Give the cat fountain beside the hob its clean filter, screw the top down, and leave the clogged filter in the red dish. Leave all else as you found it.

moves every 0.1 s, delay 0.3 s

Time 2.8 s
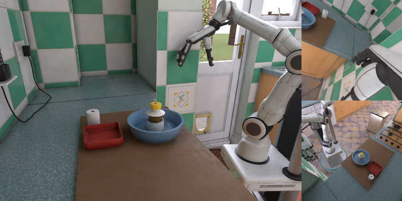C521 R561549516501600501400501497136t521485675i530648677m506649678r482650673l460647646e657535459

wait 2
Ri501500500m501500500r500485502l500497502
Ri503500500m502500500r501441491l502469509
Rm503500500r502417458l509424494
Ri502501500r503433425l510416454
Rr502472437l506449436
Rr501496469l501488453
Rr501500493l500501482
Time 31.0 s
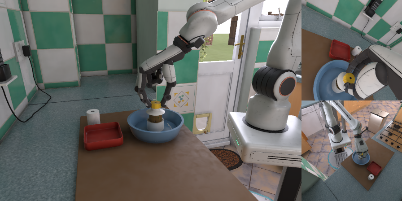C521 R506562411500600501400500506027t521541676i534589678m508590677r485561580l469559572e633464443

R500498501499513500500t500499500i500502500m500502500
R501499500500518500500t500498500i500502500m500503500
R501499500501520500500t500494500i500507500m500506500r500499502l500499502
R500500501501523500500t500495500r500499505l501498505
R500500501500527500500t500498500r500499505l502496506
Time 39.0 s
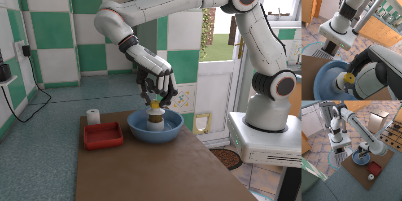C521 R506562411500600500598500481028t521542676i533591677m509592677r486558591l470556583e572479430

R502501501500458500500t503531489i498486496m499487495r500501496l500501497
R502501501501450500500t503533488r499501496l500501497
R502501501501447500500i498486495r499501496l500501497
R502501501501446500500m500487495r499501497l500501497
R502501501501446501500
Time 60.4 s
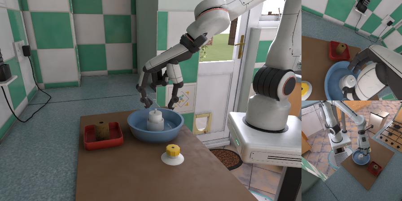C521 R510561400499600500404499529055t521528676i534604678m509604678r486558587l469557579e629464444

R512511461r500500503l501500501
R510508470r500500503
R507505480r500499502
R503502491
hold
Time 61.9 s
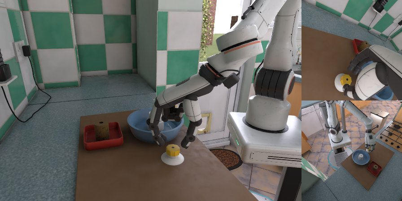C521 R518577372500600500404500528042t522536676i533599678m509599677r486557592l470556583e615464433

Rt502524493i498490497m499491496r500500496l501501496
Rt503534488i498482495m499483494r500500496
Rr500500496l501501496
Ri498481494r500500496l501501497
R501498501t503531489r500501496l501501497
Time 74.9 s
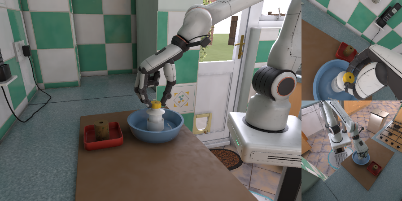C521 R506562412500600501401500484026t522543676i534592678m509590677r486557590l470556581e634465442

R500500501500504500500t504532489i498482495m500486495r499501496l500501497
R500501501500511500500
R500502500500518500500t504530490i498484495m500488495r500501496l500501497
R500502500500521500500t503528491i497485496m500489496l500501497
R500502500500524499500t503526492i497486496m500490496r500502498
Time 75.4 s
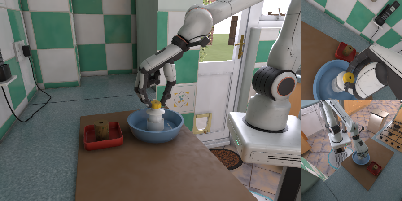C521 R506562412500600500401500489026t521543676i534591678m508590677r486558583l470558576e634465442

R500502500500527499500t504525492i498487496r500502499
R500502501501533500500t504523493i498488496m500491497
R500502501501542500500m500492497r499502499
R500502501501548499500
R499503501500550499500t503525492m499491496
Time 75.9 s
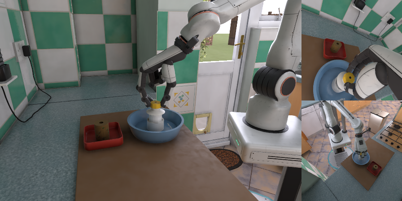C521 R507562411500600499406500533027t521542676i534591678m509590677r486560580l469559572e631464443

R499503501500552499500
R499502502501552498500t504527492i498487497
R499503502501553498500t505528491i498487496m500491497
R500503503500554498500
R500503503500554498500t506527492
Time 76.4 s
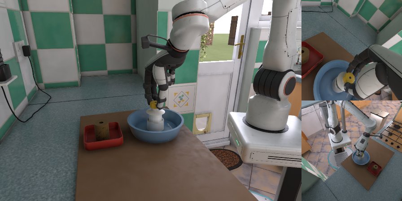C521 R506562411498600499469500595027t520542676i533591678m508589677r485561579l469559572e610464433

R500503503500554498500
R501503503499554498500
R501503503499554499500
R501503503500554499500
R501503503499551499500
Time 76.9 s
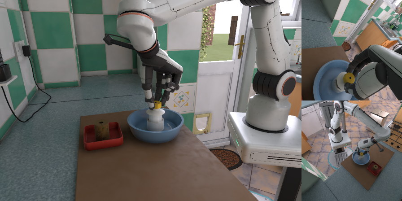C521 R506562411499600500564500577027t520542676i534590678m508589677r485561579l469559572e584473422

R502502504499548499500t504517495i499492498m500495498
R502501504499535499500t501504499i500498499m500499499
R502500503499519499500t501499500i500501500m500501500
R502500503499501500500t502499500i500502500m500501500
R502500502499483500500t502499500i500502500m500501500
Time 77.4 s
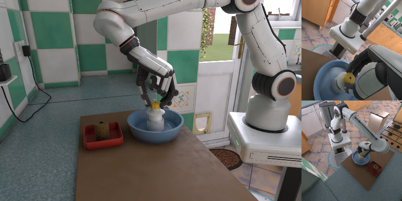C521 R506562411500600501600500493027t518541676i534590678m508590677r485561579l469559572e572479428

R502500501500466500500t501498500i500503500m500502500
R501500500500455500500t501495500i500506500m500506500r500499502l500499502
R502500500500450500500t501495500m500507500r500500505l501496504
R502499500501448501500m501504500r500499506l500499506
R502499500501448501500t501500500r501495507l501499504
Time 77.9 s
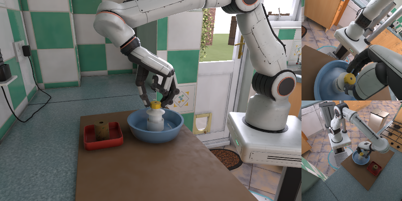C521 R506563412500600500598500519034t520538676i534594678m508593677r485561580l469559572e572479427

R501499500501447500500m500500501r500496506l501499507
R501499501501448500500r500499506
R501498501501447501500i500501500r500501505l501499504
R502498500501448502500r500500503l501500502
R502498500500448501500
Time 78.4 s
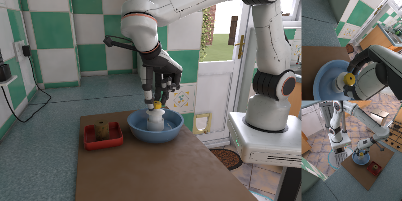C521 R506563412501600499538500592043t521534676i534598678m509599678r486556590l469556581e585473423

R502498500500448501500
R502498501500447502500
R502498501499449502500
R502499500499452501500
R501499501499458501500
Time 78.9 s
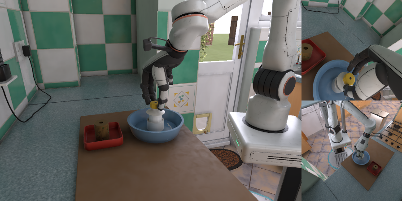C521 R506563412501600500443500582043t521534676i534599678m509599678r486557594l470555584e610464433

R501498501499465502500t500502501i500498501m500496500
R501498501499471502500t500508501i500492501m500495500
R501498501499477502500t500506500i500490500m500495500
R500499502499480501500t500506500m500495500
R500499502499483501500t500501499i500497499m500499499
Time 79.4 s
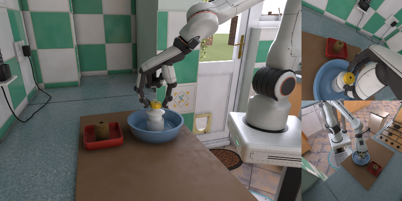C521 R506563411501600501401501516040t521536677i534598678m509597678r486557594l470556584e630464443

R500499501499490501500t501515496i498492498m500494498r500501498l500500498
Rt502528491i498486495m500489495r500500496l500500496
Rt502529491i498484496m500489496r500500496l501501496
Rt502523493i498487496m500493497r500500496l501501496
R500498501t502525492i497487496m499492497r500500496l501501496
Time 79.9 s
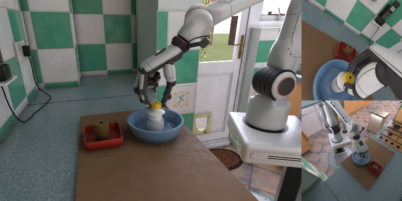C521 R506563411500600501401500487028t522541676i534591678m509590677r486557592l470556583e634465442

Ri497486496r500501496
R500499501499505500500t502519495i498489497m500494498r500501496l500501497
R500500501499512500500t502521494r500501496l500501497
R500501501500518499500t503523493i498487496m500492497r499501496l500501497
R500501501500522499500t503525493r499501497l500501497
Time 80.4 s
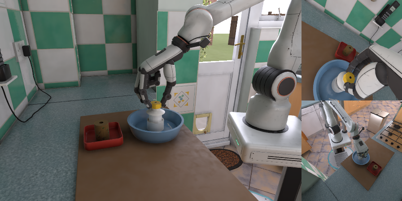C521 R506563411500600500401500488027t521542676i534591678m508590677r486557586l470557577e634465442

R500501501501526500500t503524493r499502498l500501498
R500501501501530500500r500502498
R500501501501537499500t503523493
R500501501500544499500
R500501501501550499500
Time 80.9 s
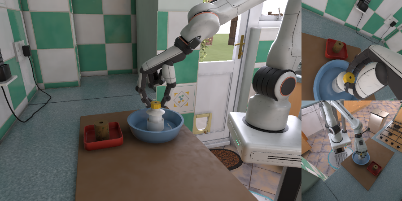C521 R506563411500600499404500528027t520542676i534591678m509590677r486559581l469559573e631464443

R499501502501551499500
R499502502501552498500
R500502502500552498500
R500502502500552498500
R500502503500553498500
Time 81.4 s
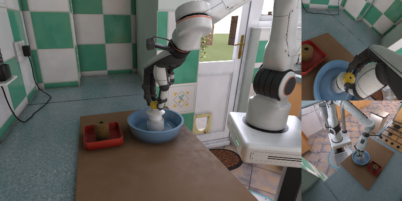C521 R506563411498600499461500592027t520541676i534590678m509590677r486560580l469559572e612464434

R500502503500552498500
R501502503499553498500
R501502503499553499500
R501502503499553499500t506524493i499489497r499501499
R501501503499552499500
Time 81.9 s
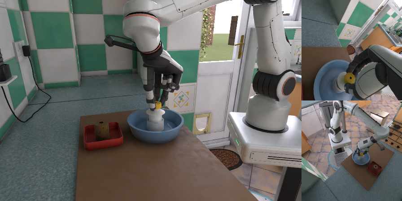C521 R506563411499600501555500584027t519541676i533589678m508590677r486560580l469559572e586472422

R502501503499551499500
R502501503499543499500t504513497i499495498m500496498
R502500503498530499500t500501500i499500500m500499500r501500500
R502499503t500499500i500501500m500501500
R502499502499495501500t501499500i500502500m500501500
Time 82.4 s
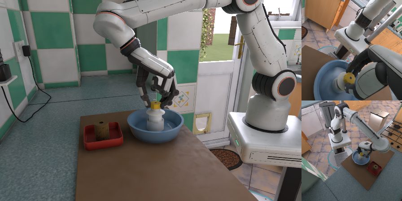C521 R506563411500600502600500502027t518541676i534589678m508590677r485560579l469559572e572479426

R501500502499478501500t502499500i500502500m500502500
R501500501500462500500t501498500i500503500m500502500r499500500
R501500500500452500500t502494500i500507500m500507500r499500504l500498504
R502499499501449500500t502495500m500507500r500498505
R502499500501447500500t502498500m500504501r500496506l501497505
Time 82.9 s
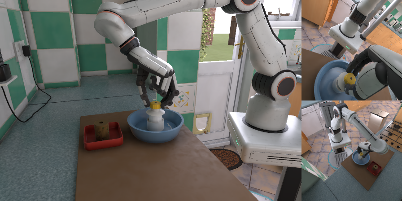C521 R506563412500600500600500507033t518538677i534592678m508593677r486560580l469559572e572479428

R502499500501447500500t502500500r500498507l501499506
R501499501501447500500r500499506l501499505
R501498500501447501500r500501505l501500505
R502498500500448501500r500500503
R502498500500447501500r500500503l500500502
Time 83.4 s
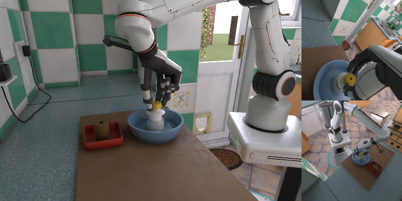C521 R506563412500600500549500587044t521534677i534599678m508599678r486557589l469556580e583474422

R502499500500447501500l500500501
R502499500500447501500
R502498501500449501500
R502498501499449501500
R502499500499453502500
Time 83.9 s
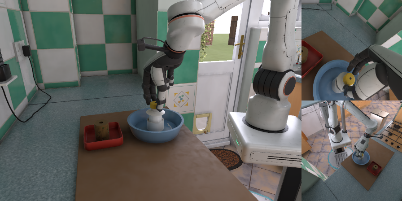C521 R506563412501600500453500588044t521534677i534599678m508599678r486557594l470556584e608465432

R502499501499462502500
R501498501499470502500t500504500i500496500m500495500
R500498501499474501500t500510500i500490500m500490500
R500498501499478501500t500506499i499497499m500497499r500500499
R500499501498480501500t500499500i500499500m501499500r499500500
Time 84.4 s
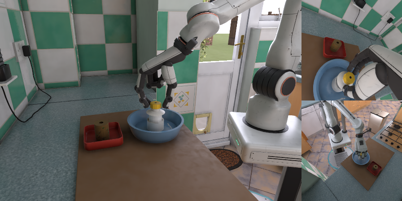C521 R506563411501600501403501523043t521534677i534598678m508599678r486557594l470556584e629464443

R500499502498484501500t500506499i499496499m500497499r500500499
R500498502499492501500t502520495i499488498m500489497r500501497l501501497
Rt503533489i498483495m499484494r500500496l501501496
Rt503535487i497481494m499484493r500500496
Ri497481494m499484493r500500496l501501497
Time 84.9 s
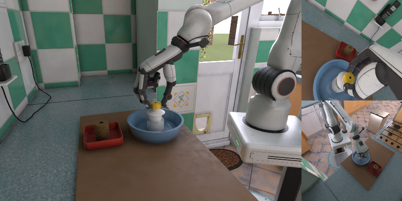C521 R506563412500600500401500486030t522541676i534592678m509591677r486557593l470556584e633464442

Rt503533488m500484494r500500496l501501497
R500499501t503531490i498483495m500486495r500501496l500501497
R500500500500506500500t502529490r500501496l500500497
R500501500500514500500t502527491i497485495m499488495r500501496l500501497
R501502500500519500500t502524492i497487496m500489495r500501496l500501497
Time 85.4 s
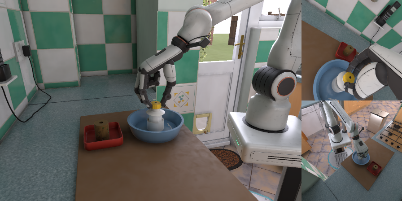C521 R506563412500600500401500486026t522542676i534591678m509590677r486557587l470557578e634465442

R501502501500522499500t503522493i498489496m500490496l500501497
R500502501500525499500t503522494i498488497r499502498
R500501501500529500500t504523493r499502498
R500502501501536500500t504525492i498487496m499489496
R500502501501544499500
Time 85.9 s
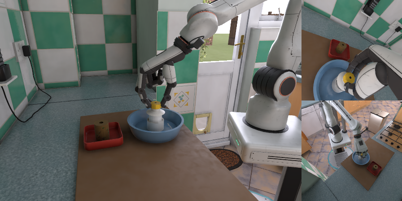C521 R506563411500600499401500517027t520542676i534590678m509590677r486559581l469559573e633464443

R500502501501550498500t503524493i498488496m500490496r500501499
R500502501500552498500
R500502501500554499500
R500502502501552498500
R500502502501552498500
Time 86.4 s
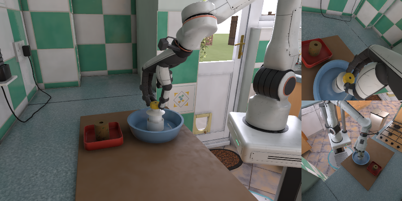C521 R506563411499600499443500582027t520541676i534589678m509589677r486561580l469559572e618464438

R500502502500553498500t505525493i498490497m499491497
R500502502499553498500
R501502503499553498500
R501502503499553498500
R501502503499554499500t507524493
